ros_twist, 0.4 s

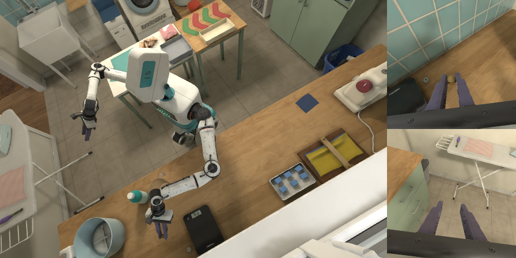R 556 -343 244, 67 -21 -71, -30 -95 0, 44. L 694 414 144, 60 38 -70, 53 -85 0, 21. Base. Camera 372 630 1230, -21 -37 -90, -59 79 -18

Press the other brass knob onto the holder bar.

right_twist: {linear: {x: 0.001, y: 0.002, z: 0.000}, angular: {x: 0.00, y: 0.00, z: 0.00}}
right_gripper: {position: 0.044}
left_twist: {linear: {x: -0.002, y: 0.001, z: -0.001}, angular: {x: 0.00, y: 0.00, z: 0.02}}
left_gripper: {position: 0.009}
cmd_vel: {linear: {x: 0.000, y: 0.000}, angular: {z: 0.477}}
